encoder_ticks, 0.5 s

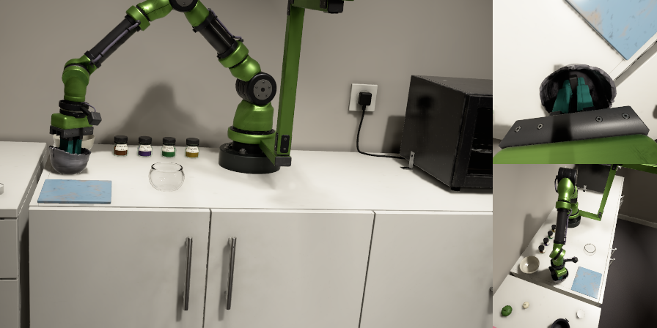R joints -13 40 -2 94 -11 48 41, 468 96 20, 7 1 -100, 68 73 6, 14. Camera 359 1645 463, -20 -94 -26, -98 19 8
1901,2506,2028,3119,1920,2599,2513,14

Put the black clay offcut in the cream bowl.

1895,2418,2021,3107,1886,2718,2477,8
